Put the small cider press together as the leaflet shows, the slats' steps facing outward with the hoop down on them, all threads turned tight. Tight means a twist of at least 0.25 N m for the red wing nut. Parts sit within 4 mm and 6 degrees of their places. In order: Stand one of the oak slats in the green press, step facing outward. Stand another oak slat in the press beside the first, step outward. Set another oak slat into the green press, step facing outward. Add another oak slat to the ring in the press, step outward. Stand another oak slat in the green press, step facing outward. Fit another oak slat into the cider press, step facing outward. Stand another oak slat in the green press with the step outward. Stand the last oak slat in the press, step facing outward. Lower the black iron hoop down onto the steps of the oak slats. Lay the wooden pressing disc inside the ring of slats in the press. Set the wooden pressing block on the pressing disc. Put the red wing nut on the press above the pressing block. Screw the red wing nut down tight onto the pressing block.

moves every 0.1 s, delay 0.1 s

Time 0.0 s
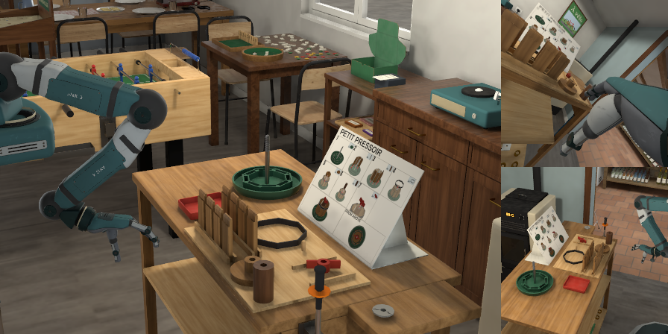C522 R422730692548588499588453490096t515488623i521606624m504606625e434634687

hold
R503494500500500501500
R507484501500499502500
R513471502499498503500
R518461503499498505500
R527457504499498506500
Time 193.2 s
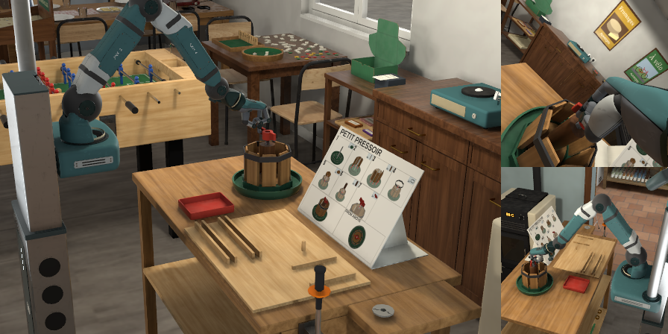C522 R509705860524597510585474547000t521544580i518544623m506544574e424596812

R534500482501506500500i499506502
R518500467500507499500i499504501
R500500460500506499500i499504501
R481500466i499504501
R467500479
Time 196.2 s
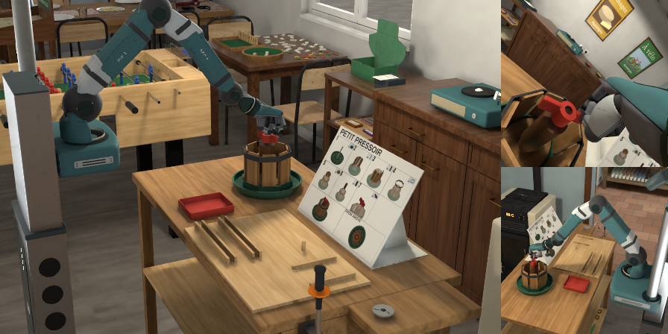C522 R517708847525597508589474538000t521544581i517550625m506544574e427597808

R465501515500495501500i500498500
R479501530499493501500i500498499
R496501539499493500500i500498499
R515501535500495500500i500497499
R531501525
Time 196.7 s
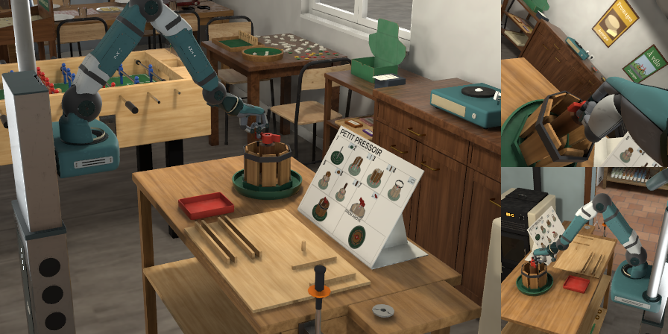C522 R505708855524597509585474545000t521544581i517547624m506544574e422594810

R537501505501503500500
R535501486501506500500
R521500470500507500500
R505500461500506500500i499503501
R485500464500505499500i499503501
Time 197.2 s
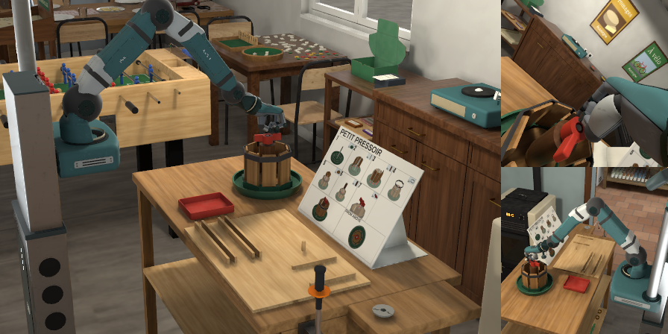C522 R520709855524597509588475541000t521544581i518546624m506544574e429600811

R469500475
R463501495499498500500
R464501513499494500500
R478501529499493501500i500498499
R494501539500493501500i500497499
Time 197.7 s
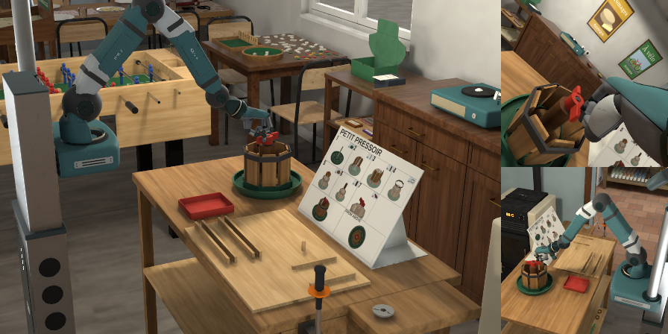C522 R506709847525596508588474541000t521544581i517550625m506544574e423593808

R514502536
R530501526i500498499
R537500506500502500500i500499500
R536500487500505499500i499503501
R523500471501507499500
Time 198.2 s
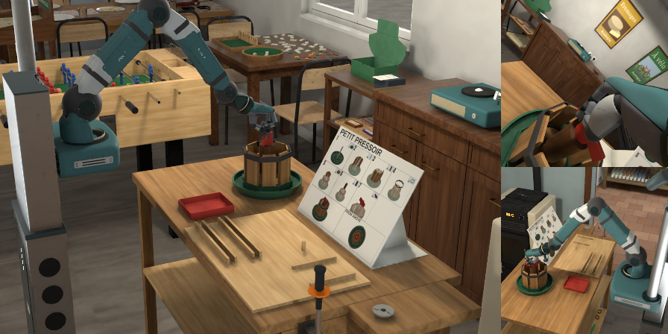C522 R514710860523597509586475545000t521544581i518543623m506544574e428599813

R507501462500507500500i499504501
R499500470500505500500i499503501
R498500486
R500500497i499503501
Ri500501500
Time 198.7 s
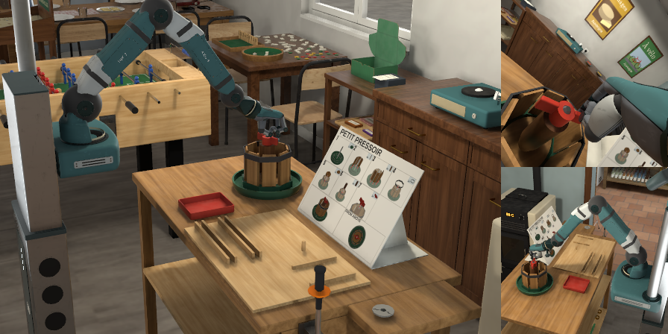C522 R519710847524597508589474537000t521544581i517550625m506544574e429599808

Ri500499500
Ri500498499
R495500497i500497499
R483500490
R473500487i501497499
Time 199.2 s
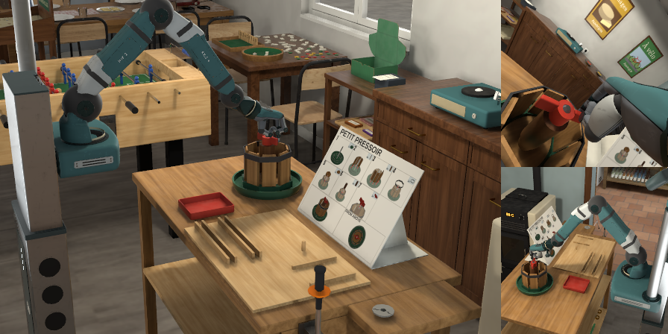C522 R519710847524597508589474537000t521544581i517550625m506544574e429599808

R472500493500499500500i501496499
R478501502500498500500i501496499
R486501506500498500500i500496499
R491501505500498500500
Ri500496499
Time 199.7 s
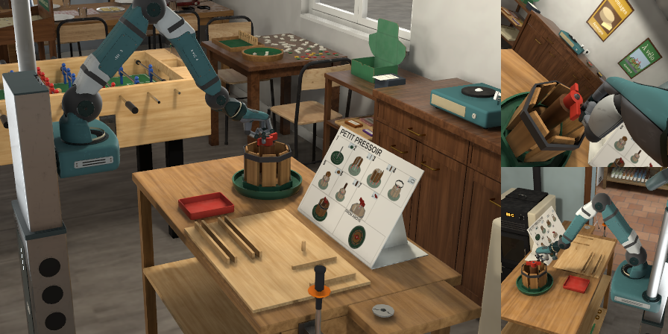C522 R508710845525596508588474539000t521544581i517549625m506544574e424594807

R498500501
hold
hold
R497500502
R496500504500499500500
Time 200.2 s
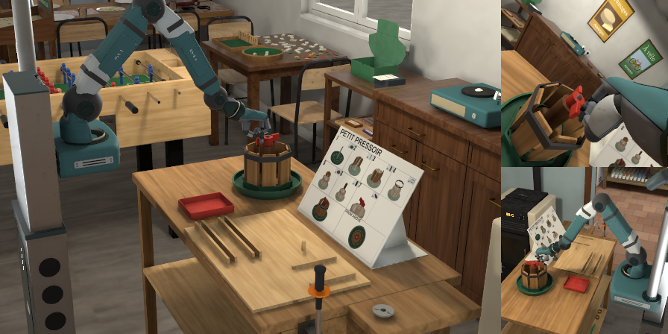C522 R507710845525596508588474539000t521544581i517547624m506544574e424594807

R495500505
R495500505500499500500
hold
R497500503499499500500
hold
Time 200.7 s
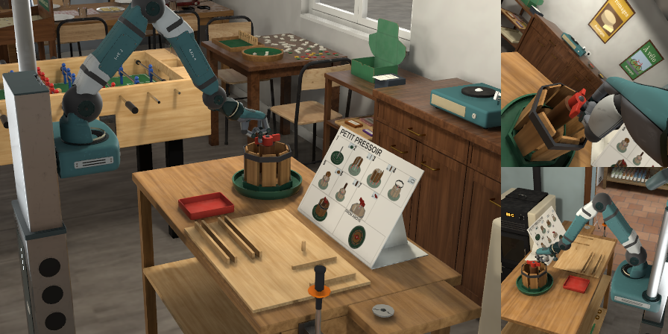C522 R505710846525596509588474540000t521544581i517548625m506544574e423594808

hold
R497500504
R496500506500499500500
R496500507
R496500507
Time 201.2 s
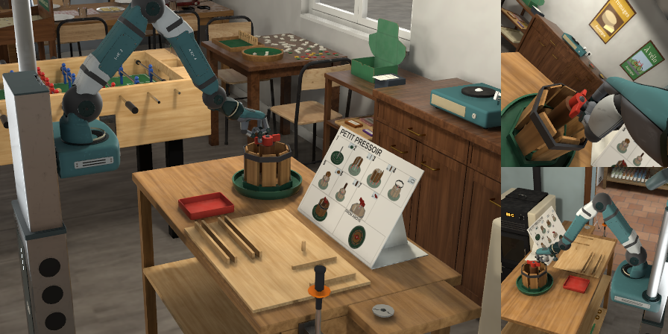C522 R505710847524597509588474541000t521544581i517548625m506544574e423594808

R496500507499499500500
Ri501496499
hold
hold
R500500502i501495498
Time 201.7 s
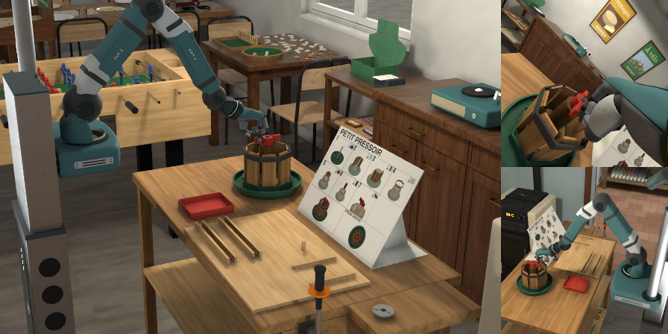C522 R505710847524597509588474541000t521544581i517549625m506544574e423593808

R503499499499501499500
R505492497
R505483495500501500500
R502471496
R497464495499500502500i500501501
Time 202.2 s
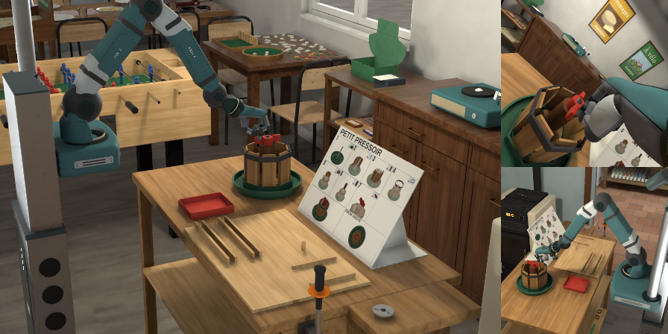C522 R506707847525597508588474540000t521544581i518544623m506544574e421592807

R487462493498500504500i499503501
R478463491497500507500i499503501
R470467490496499509500
R467472490495498511500
R469477491495499511500
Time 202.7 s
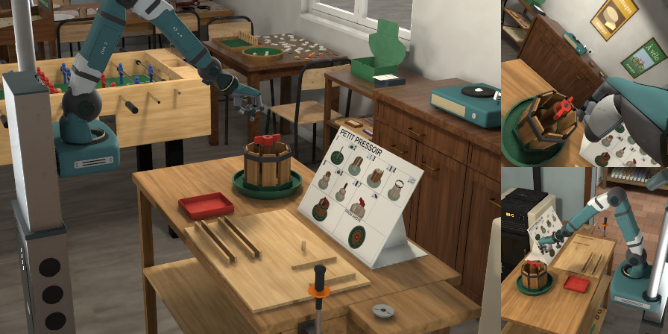C522 R497688843516599505590483541000t521544581i517547624m506544574e405582800

R472480493496499509500i500499500
R479485495497499507500
R485489497497499505500i500501500
R493495498i500501500
R498498500499500502500
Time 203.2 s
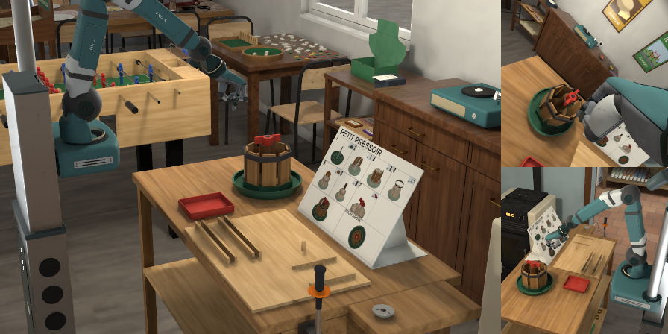C522 R484679839503600498590498544000t521544581i517547624m506544574e392577794

R500500500
Ri500502501
hold
R500500500
Rt500500502i499504501m500500501
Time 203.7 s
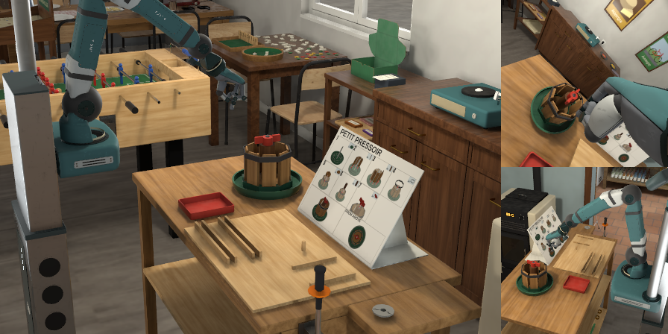C522 R483679838501600497590500544000t521544581i518547624m506544574e391577794

Rt499498518i498517504m500501512
Rt497481538i500535504m499509532
Rt495458541i502546501m498538546
Rt495448526i503540498m498559539
Rt497462509i504527496m499554520
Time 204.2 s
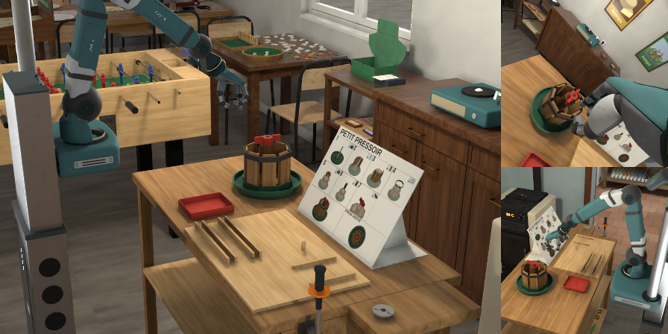C522 R483679838501600497590500544037t517520622i518582629m504562615e391577794

Rt499479499i503518496m500527504
Rt500491498m500511499
hold
Rt500498499
hold
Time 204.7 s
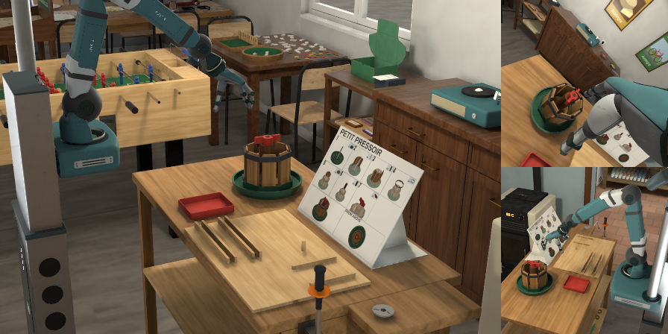C522 R483679838501600497590500544096t515488623i521605624m504605625e391577794

hold
hold
hold
hold
hold
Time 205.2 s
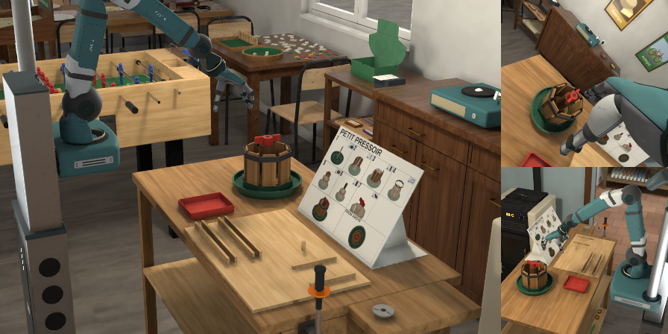C522 R483679838501600497590500544096t515488623i521605624m504606625e391577794

hold
hold
hold
hold
hold
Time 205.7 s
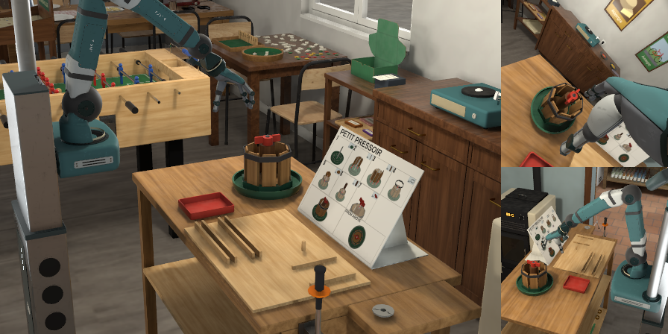C522 R483679838501600497590500544096t515488623i521605624m504606625e391577794

done
